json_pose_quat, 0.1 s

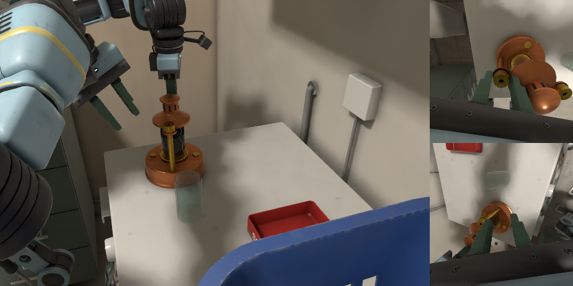R 418 -92 239, 39 16 -91, -74 -53 -41, 32. L 494 120 173, 0 0 -100, 0 -100 0, 31. Base. Camera 553 -681 537, 5 85 -52, 100 -6 -1
{"right": {"position": [0.418, -0.092, 0.239], "rotation": [0.166, -0.863, 0.457, -0.136], "gripper": 0.032}, "left": {"position": [0.494, 0.120, 0.173], "rotation": [0.001, -1.000, 0.002, 0.001], "gripper": 0.031}, "base": [0.000, 0.000, 0.000]}

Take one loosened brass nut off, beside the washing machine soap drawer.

{"left": {"position": [0.493, 0.120, 0.172], "rotation": [-0.003, -0.968, 0.252, 0.002]}}
